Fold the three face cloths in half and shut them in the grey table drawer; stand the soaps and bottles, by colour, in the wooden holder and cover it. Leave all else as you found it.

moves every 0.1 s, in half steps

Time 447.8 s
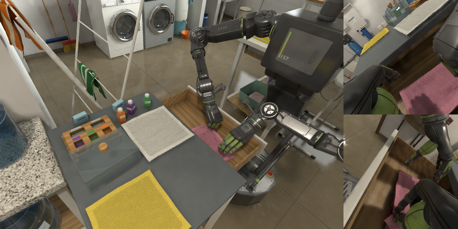C544 R565679416500600500548500412000t514534624i517549625m506545562r490543556l478542551e544601504 L578672385481598495584520550096t515511624i521396625m504396626r488395622l472400605e666627346

R488498496
R493498496
R498498499
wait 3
R503500499
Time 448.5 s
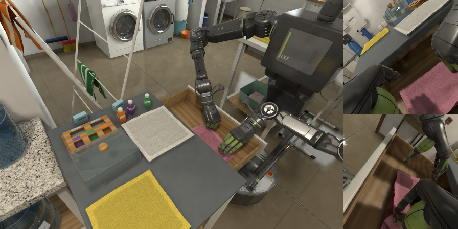C544 R563679415500600500548500412000t514534624i517549625m506545562r490543556l478542551e544600504 L579672385481598495584520550096t515511624i521396625m504396626r488395622l472400605e666627346

R504500497
R505502494
R505504494
R507504495
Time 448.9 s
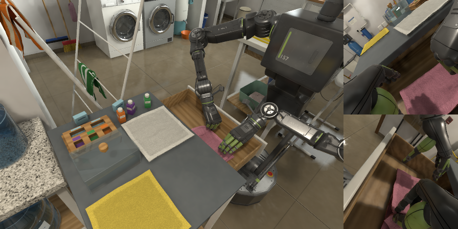C544 R563680414500600500548500412000t514534624i517549625m506545562r490543556l478542551e544601502 L578672385481598495584520550096t515511624i521396625m504396626r488395622l472400605e666627346

R507504495
R505504494
R504506496
R504506497
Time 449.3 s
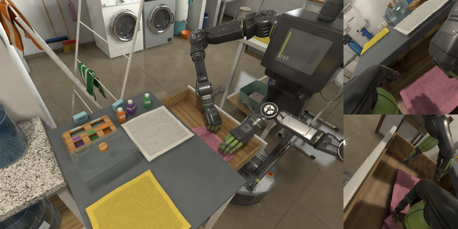C544 R564681413500600500548500412000t514534624i517549625m506545562r490543556l478542551e544602501 L579672385481598495584520550096t515511624i521396625m504396626r488395622l472400605e666627346

R504508497
R504508497
R504508497
R504506497
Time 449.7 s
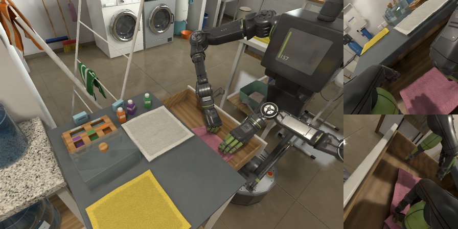C544 R564684413500600500548500412000t514534624i517549625m506545562r490543556l478542551e544604500 L578672385481598495584520550096t515511624i521396625m504396626r488395622l472400605e666627346

R503504499
hold
hold
hold
R501502503
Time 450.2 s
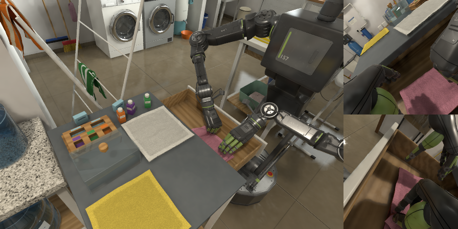C544 R565684412500600500548500412000t514534624i517549625m506545562r490543556l478542551e544604500 L579672385481598495584520550096t515511624i521396625m504396626r488395622l472400605e666627346

R499506506
R498506508
R499504506
hold
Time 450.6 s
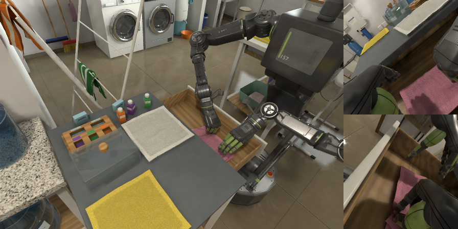C544 R564686414500600500548500412000t514534624i517549625m506545562r490543556l478542551e545604501 L579672385481598495584520550096t515511624i521396625m504396626r488395622l472400605e666627346

hold
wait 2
R501498503t505534484i507469481m500500501r500500501
R499498506t503515494i502490494m500499505r500498503l500499501
R496498507t501491500i498520502m500498510r500499505l500499504
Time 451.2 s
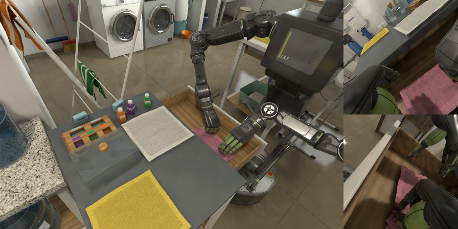C544 R564686414500600500548500412000t514534624i517550625m506545563r490543556l478542551e545604501 L579672385481598495584520550096t515511624i521396625m504396626r488395622l472400605e666627346

R497498505t501483500i498526500m500500508r500498506l501498505
R499498506t502480501i499528500m500500503
R498498508t500487500i499516499m500500502r500500502l500499502
R498498508t500496500i500505500m500500502r500500502l500500502
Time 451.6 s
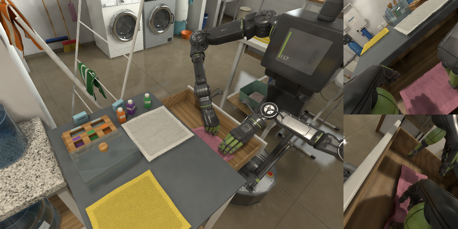C544 R563686416500600500548500412029t515517624i515578625m506544571r490541563l479540556e545604503 L578672385481598495584520550096t515511624i521396625m504396626r488395622l472400605e666627346

R498498508i500499500m500500503r500500502
R498498508m500500502
R499498506r500500502l500500502
R499498506i500499500
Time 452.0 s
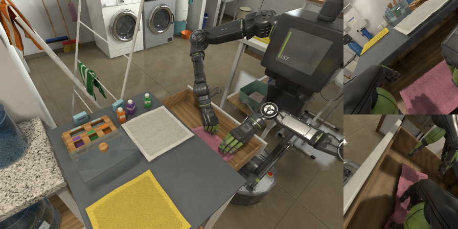C544 R562686418500600500548500412028t515517624i515577625m506544574r490541565l478540558e545603504 L578672385481598495584520550096t515511624i521396625m504396626r488395622l472400605e666627346

R499498506
R500498504
Rl501499501
hold
hold
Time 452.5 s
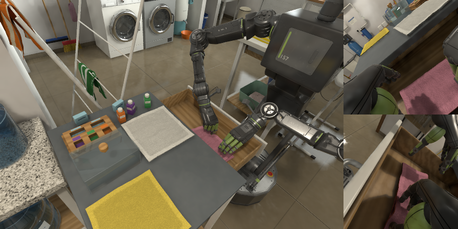C544 R561686418500600500548500412028t515517624i515576625m506544574r490541566l479539560e545603505 L578672385481598495584520550096t515511624i521396625m504396626r488395622l472400605e666627346

R502484501 L502498501501500498500t500489501i500512501m500511500r500511500l500511505
R500470500500502500500 Ll500512505
R499456502500504500500 L502498501501500498500t500487501i500512500m500511500r500511500l500512504
R501446503500506500500 L503498504501500498500t500490499i500509499m500511499r500511500l500505501
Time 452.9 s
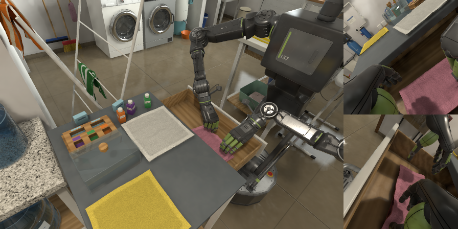C544 R561681419500600500546500411028t515517624i515576625m506544574r490541566l479539560e545601507 L579672385482598495585518550077t515500625i521408626m504407626r488406622l473413610e665627346

R498446504496512498500 L502498505502500496500t500490500i500510500m500512500r500511500l500502499
R496452504496520496500 L501498507504498493500t500489500i500510500m500511500r500511500l499498499
R488456510494526495500e504474533 L499498511504496493500t500491500i500505500m500502500l499500498
R483458512492530494500 L499500515504496491500t500497500i500503500m500503500l499496498
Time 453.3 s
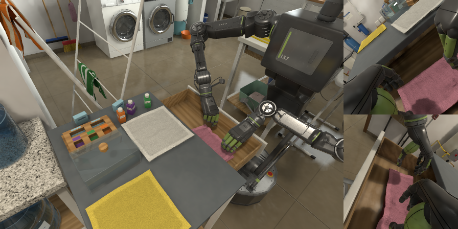C544 R560671419502600497536497407028t515517624i515576625m506544574r490541566l479539560e545595513 L579672386486599497585514551055t515489625i521419626m504419626r488418622l473417611e663627347

R479462516490532493500 L498500517504498491500t500498500i500502500l499501498
R476464517490532493500 L497500519504498491500t501486498i500510499m500507499
R472466520492532494500 L498502521504496491500t500500499i500501500m500501500
R472466520492532494500 L498502521504496491500t500502500i500498500l500501500
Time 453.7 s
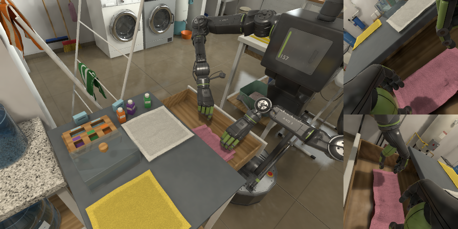C544 R554663423506599489510488401028t515517624i515576625m506544574r490541566l479539560e548591523 L578673391493600500584506554039t516478624i521426625m504423625r488419622l472418609e659628351

R472468520490532493500 L496504521504498491500
R470472519489532495500 L495504520504498493500
R473476518487530500500 L496504518504498493500
R473476518484528505500 L497504519504498493500
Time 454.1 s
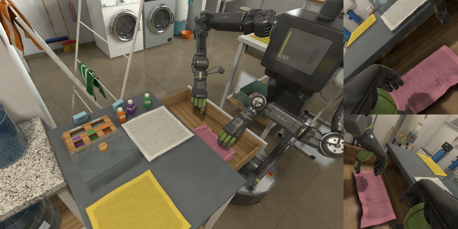C544 R548657427506598480488481403028t515517624i515576625m506544574r490541566l479539560e552587531 L577674395499600503583499555050t515486624i521421625m504421625r488419622l472418609e655629354

R475476519481526506500 L496506518504498493500
R475476519480526508500 L496508518504498493500
R473478518480526508500 L496508516504498493500e480500513
R473480518481526506500 L495508515504498493500e480498513
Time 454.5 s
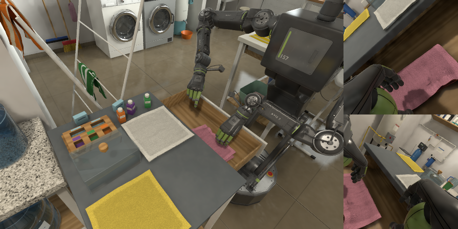C544 R541652431496594467471467410028t515517624i515576625m506544574r490541566l479539560e558586539 L576676399505600506582493556050t515486624i521421625m504421625r488419622l472418609e651630358

R471482517481526506500 L494510517504498493500
R469482518480526508500e525508521 L494512517504498493500
R469484518480526508500 L494514517504498493500
R467484517480526508500 L494514517504500493500
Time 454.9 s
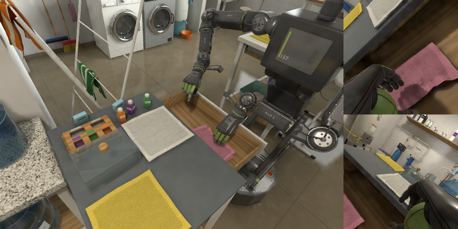C544 R533648435482587454456451425028t515517624i515576625m506544574r490541566l479539560e564588544 L574679403511599509581486557050t515486624i521421625m504420625r488419622l472418609e647630362

R472488515483524507500 L495512515503500495500
R479492510487518504500 L496508509502498496500
R488494505494510504500 L499502506
L502500501
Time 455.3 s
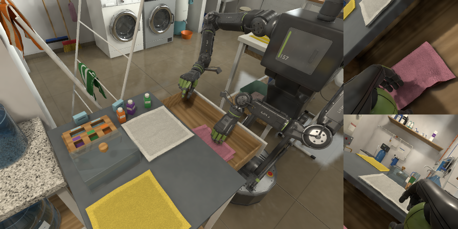C544 R527646437473582449448443436028t515517624i515576625m506544574r490541566l479539560e568592546 L573681406515598510580482558050t515486624i521421625m504420625r488419622l472418609e645631364

hold
hold
L503502499
L503508499
